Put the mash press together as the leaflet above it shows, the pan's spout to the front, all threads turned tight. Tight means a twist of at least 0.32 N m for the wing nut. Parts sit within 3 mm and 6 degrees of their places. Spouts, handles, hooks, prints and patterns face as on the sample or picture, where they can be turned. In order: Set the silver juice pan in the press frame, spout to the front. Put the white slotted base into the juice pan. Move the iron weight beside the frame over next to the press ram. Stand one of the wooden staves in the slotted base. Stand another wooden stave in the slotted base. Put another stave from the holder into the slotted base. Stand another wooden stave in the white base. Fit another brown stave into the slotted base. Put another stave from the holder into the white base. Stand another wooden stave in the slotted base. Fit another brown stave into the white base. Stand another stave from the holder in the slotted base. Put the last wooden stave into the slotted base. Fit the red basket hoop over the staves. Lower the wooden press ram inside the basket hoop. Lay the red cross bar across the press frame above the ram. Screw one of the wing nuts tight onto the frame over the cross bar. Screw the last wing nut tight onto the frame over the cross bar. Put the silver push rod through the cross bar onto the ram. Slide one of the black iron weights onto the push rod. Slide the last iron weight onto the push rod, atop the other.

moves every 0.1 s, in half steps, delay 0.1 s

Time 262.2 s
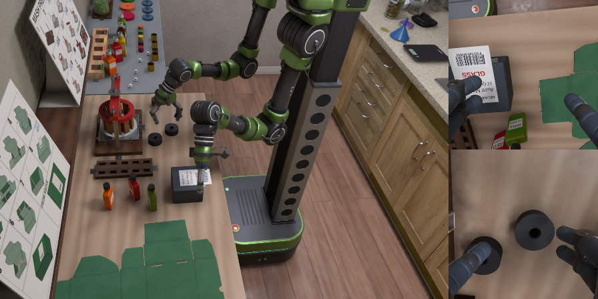C544 R464776574504600499591497541071t500455645i512544646m488544647e542738634 L502749470500600500498500400090t500554646i512447647m488448646e563739529

R520524503
hold
hold
hold
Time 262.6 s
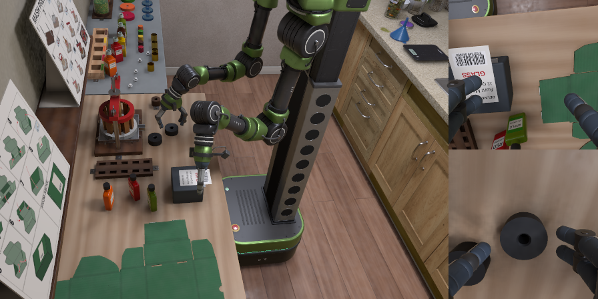C544 R467781575500600500591500541071t500455645i512544646m488544647e548739638 L502749470500600500498500400090t500554646i512447647m488448646e563739529

hold
R502512500
R502528500
R502540500502500500500
R502540500
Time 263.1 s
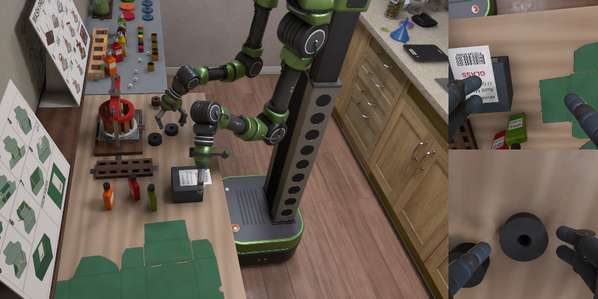C544 R467782574500600500591500541071t500455645i512544646m488544647e548739638 L502749470500600500498500400090t500554646i512447647m488448646e563739529

R502528500
hold
hold
Rt500505500i500496500m500496500
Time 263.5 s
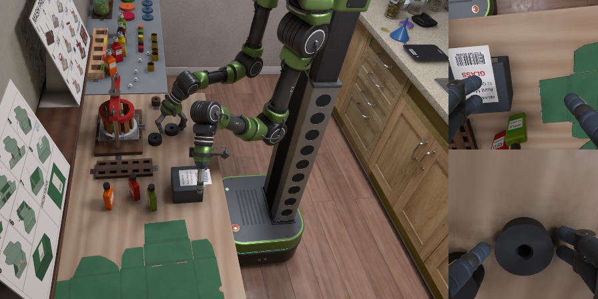C544 R467788574500600501591500541071t500455645i512544646m488544647e548739638 L502749470500600500498500400090t500554646i512447647m488448646e563739529

Ri500495500m500495500
Rt500506500i500495500m500495500
Rt500505500i500495500m500495500
Rt500505500i500495500m500495500
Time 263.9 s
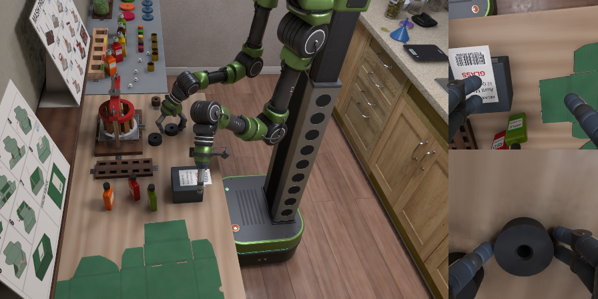C544 R467788574500600501591500541062t500460645i512540646m488540647e548739638 L502749470500600500498500400090t500554646i512447647m488448646e563739529

Rt500505500i500495500m500495500
Rt500505500i500495500m500495500
Rt500499500i500495500m500499500
Rt500504500i500497500m500497500
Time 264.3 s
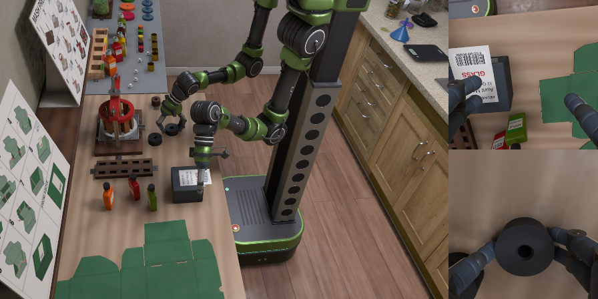C544 R467788574500600501591500541053t500464645i512534647m488535647e548739638 L502749470500600500498500400090t500554646i512447647m488448646e563739529

Rt500513498i500492499m500491499
Rt500522495i500486497m500485497
Rt500522493i500484496m500483496
R501496502t500522494i500481496m500481496
R501488502t500522494
R501480502
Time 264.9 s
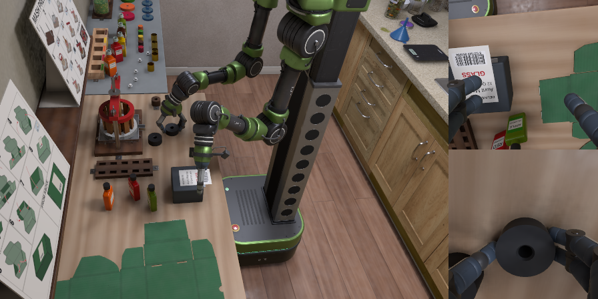C544 R467788574500600501591500541049t500467645i512534647m488534647e548739638 L502749470500600500498500400090t500554646i512447647m488448646e563739529

R500478500
hold
R502488500
hold
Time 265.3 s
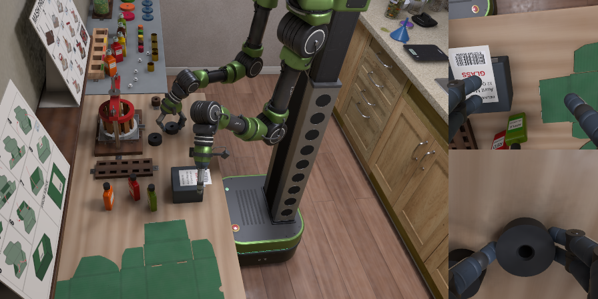C544 R467786574500600500591500541049t500467645i512534647m488534647e548739638 L502749470500600500498500400090t500554646i512447647m488448646e563739529

hold
hold
R479476503499504496500
R455454506498506489500
R431424507497512487500
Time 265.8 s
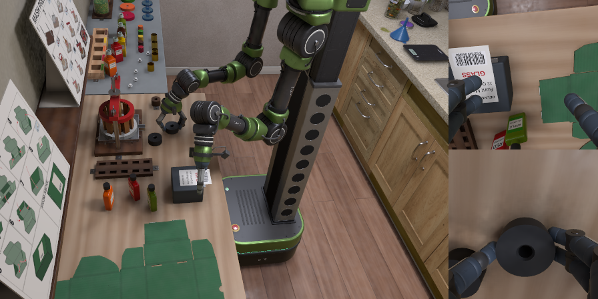C544 R467785574500600501591499541049t500467645i512534647m488534647e548739637 L502749470500600500498500400090t500554646i512447647m488448646e563739529

R421408504498516489500
R420392500499522498500
R427382497501528504500
R437376496502532509500
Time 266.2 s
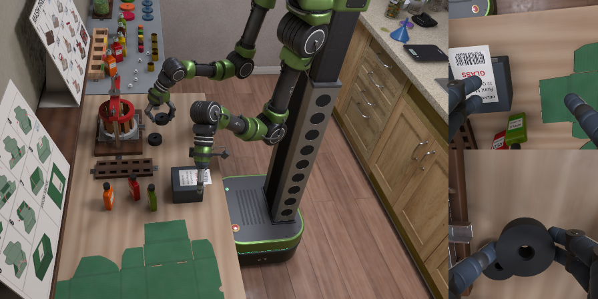C544 R455772575506600499594494533049t500467645i512534647m488534647e536736630 L501749470500600500498500400090t500554646i512447647m488448646e563739529

R444372493502534509500
R446372492503534507500
R446372492503534505500
R446372492502536502500
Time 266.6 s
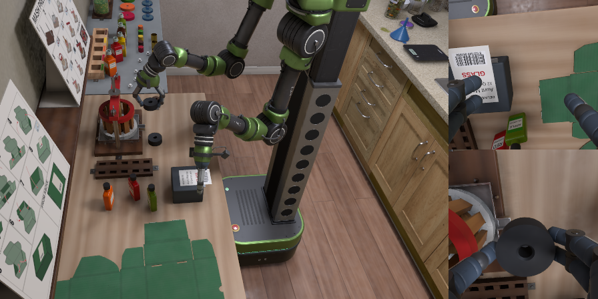C544 R444752574502600499599498515049t500467645i512534647m488534647e525732623 L502749470500600500498500400090t500554646i512447647m488448646e563739529

R446372494502536502500
R446370494500536500500
R444370493500534500500
R441378490500534500500
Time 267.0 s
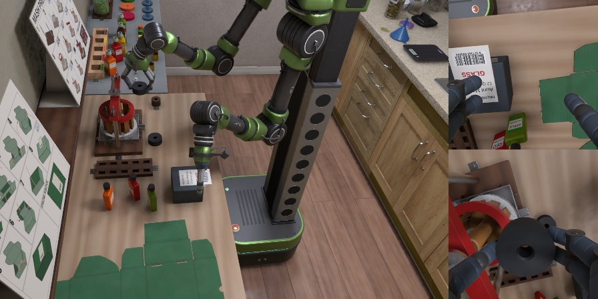C544 R435732572501600500600499495049t500467645i512534647m488534647e512722613 L502749470500600500498500400090t500554646i512447647m488448646e563739529

R433392487500534500500
R428420483500532500500
R424448482500528500500
R429484486500522500500
